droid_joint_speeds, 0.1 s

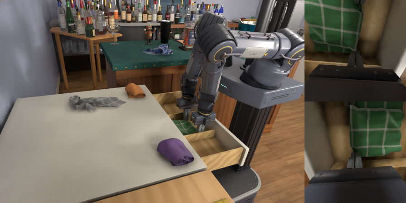R joints -46 95 -29 121 -37 -32 -9, 264 -73 685, 1 10 -99, 100 -7 0, 2. L joints -3 85 7 118 -131 32 45, 271 62 685, 0 -5 -100, -100 7 0, 2. Torso joints 584. Base. Camera 837 680 1301, -37 -79 -49, -91 41 4

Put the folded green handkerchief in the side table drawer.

[0.00, 0.00, 0.00, 0.00, 0.00, 0.00, 0.00, 0.78, 0.00, 0.00, 0.00, 0.00, 0.00, 0.00, 0.00, 0.78, 0.000, 0.000, 0.000, 0.00]
